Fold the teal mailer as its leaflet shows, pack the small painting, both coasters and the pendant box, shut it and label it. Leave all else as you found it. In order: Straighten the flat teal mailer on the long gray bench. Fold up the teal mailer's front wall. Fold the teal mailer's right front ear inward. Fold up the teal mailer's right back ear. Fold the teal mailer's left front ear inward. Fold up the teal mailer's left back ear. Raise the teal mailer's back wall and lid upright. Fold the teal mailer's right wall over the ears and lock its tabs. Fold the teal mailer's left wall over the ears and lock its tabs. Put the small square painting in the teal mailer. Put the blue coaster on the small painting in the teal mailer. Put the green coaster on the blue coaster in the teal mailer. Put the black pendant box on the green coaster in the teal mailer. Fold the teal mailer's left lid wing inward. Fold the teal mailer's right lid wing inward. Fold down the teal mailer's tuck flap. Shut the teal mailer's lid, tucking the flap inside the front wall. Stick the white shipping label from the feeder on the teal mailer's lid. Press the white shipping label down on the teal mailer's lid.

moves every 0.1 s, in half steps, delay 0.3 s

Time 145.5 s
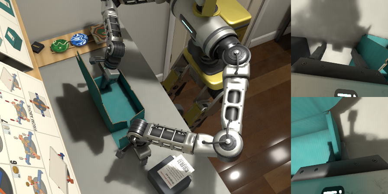C556 R457754438462591480453500588009e466693519 L502757354500600500452500588079e568686333

L491484514
L489474515
L487466519e493482498
L484460524
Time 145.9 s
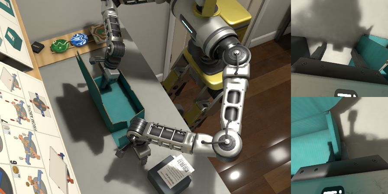C556 R457754438462591480453500588009e466693519 L502756355500600499452501588078e568686333

L481456530
L478458538
L474462544
L473472548
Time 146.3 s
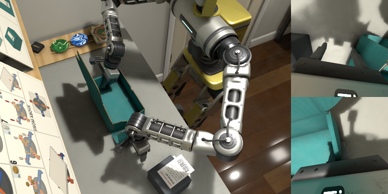C556 R457754438462591480453500588009e466693519 L501749356500600499452501588077e567683333

L473480548
L473488545
L474488541501500502500
L481486530510500515500
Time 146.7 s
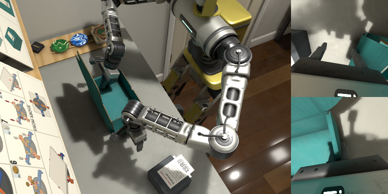C556 R457754438462591480453500588009e466693519 L497740364500600500452500588079e562681334

L485484519519500531500
L486490517520496541500
L481500527516494542494
R497538497 L475506535513492542500
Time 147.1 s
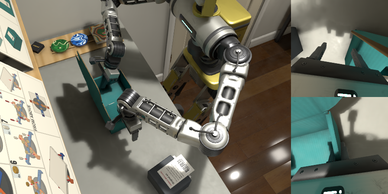C556 R457754438462591480453500588009e466693519 L492737372495600503453495588080e558681335

L473508539510490539486e527514498
L474508544501490531500
L473508545491492521500
L474514541481496506500
